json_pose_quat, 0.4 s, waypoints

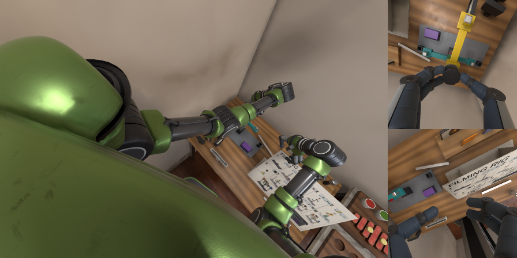R 524 -220 320, 5 -6 -100, -58 -81 2, 46, tips 0 -32 129, 12 31 131, -12 31 131. L 674 25 300, 0 0 -100, 9 100 0, 27, tips 0 22 145, 12 -22 147, -12 -22 146. Base. Camera 85 34 1029, 35 26 -90, 58 -81 0
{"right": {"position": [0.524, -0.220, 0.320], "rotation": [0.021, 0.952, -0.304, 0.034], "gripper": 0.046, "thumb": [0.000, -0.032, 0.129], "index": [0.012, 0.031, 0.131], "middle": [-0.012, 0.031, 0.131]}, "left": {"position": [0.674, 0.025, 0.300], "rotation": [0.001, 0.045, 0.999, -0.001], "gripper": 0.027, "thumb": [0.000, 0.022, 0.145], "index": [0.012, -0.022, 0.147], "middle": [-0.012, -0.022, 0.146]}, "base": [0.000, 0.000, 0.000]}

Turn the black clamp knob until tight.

{"right": {"position": [0.524, -0.219, 0.320], "gripper": 0.047, "thumb": [0.000, -0.033, 0.129], "index": [0.012, 0.031, 0.130], "middle": [-0.012, 0.030, 0.130]}, "left": {"position": [0.675, 0.025, 0.300], "rotation": [0.000, 0.406, 0.914, 0.000], "gripper": 0.011, "thumb": [0.000, -0.003, 0.134], "index": [0.012, -0.001, 0.138], "middle": [-0.012, -0.003, 0.140]}, "base": [0.000, 0.000, -0.001]}
